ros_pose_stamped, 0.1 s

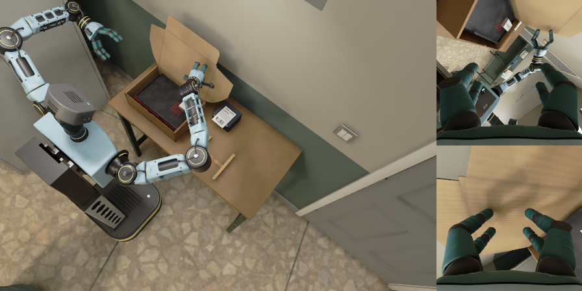R 651 -111 293, 78 33 -54, -49 -21 -84, 49, tips 19 -33 131, 19 33 131, -19 33 131, -19 -33 131. L 451 260 337, 7 -92 -40, 63 -27 72, 99, tips 19 58 131, 19 -57 131, -19 -58 131, -19 57 131. Base. Camera -50 -628 1486, 35 17 -92, 62 -78 10
right_pose: {position: {x: 0.6508, y: -0.1108, z: 0.2934}, orientation: {x: -0.732, y: 0.483, z: -0.267, w: 0.400}}
right_gripper: {position: 0.0495}
right_thumb: {thumb_x: 0.0187, thumb_y: -0.0330, thumb_z: 0.1308}
right_index: {index_x: 0.0186, index_y: 0.0326, index_z: 0.1307}
right_middle: {middle_x: -0.0186, middle_y: 0.0326, middle_z: 0.1308}
right_ring: {ring_x: -0.0186, ring_y: -0.0329, ring_z: 0.1311}
left_pose: {position: {x: 0.4506, y: 0.2597, z: 0.3369}, orientation: {x: 0.780, y: 0.299, z: -0.160, w: 0.525}}
left_gripper: {position: 0.0993}
left_thumb: {thumb_x: 0.0187, thumb_y: 0.0580, thumb_z: 0.1312}
left_index: {index_x: 0.0186, index_y: -0.0575, index_z: 0.1310}
left_middle: {middle_x: -0.0186, middle_y: -0.0579, middle_z: 0.1309}
left_ring: {ring_x: -0.0186, ring_y: 0.0575, ring_z: 0.1314}
base: {forward: 0.0000, left: 0.0000, turn_left: 0.000}

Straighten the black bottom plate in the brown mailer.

right_pose: {position: {x: 0.6121, y: -0.1116, z: 0.2907}, orientation: {x: -0.732, y: 0.463, z: -0.265, w: 0.423}}
right_gripper: {position: 0.0501}
right_thumb: {thumb_x: 0.0187, thumb_y: -0.0331, thumb_z: 0.1307}
right_index: {index_x: 0.0186, index_y: 0.0330, index_z: 0.1305}
right_middle: {middle_x: -0.0186, middle_y: 0.0335, middle_z: 0.1309}
right_ring: {ring_x: -0.0186, ring_y: -0.0329, ring_z: 0.1312}
left_pose: {position: {x: 0.4505, y: 0.2593, z: 0.3367}, orientation: {x: 0.780, y: 0.299, z: -0.159, w: 0.526}}
left_gripper: {position: 0.0998}
left_thumb: {thumb_x: 0.0187, thumb_y: 0.0582, thumb_z: 0.1312}
left_index: {index_x: 0.0186, index_y: -0.0578, index_z: 0.1309}
left_middle: {middle_x: -0.0186, middle_y: -0.0582, middle_z: 0.1308}
left_ring: {ring_x: -0.0186, ring_y: 0.0578, ring_z: 0.1313}
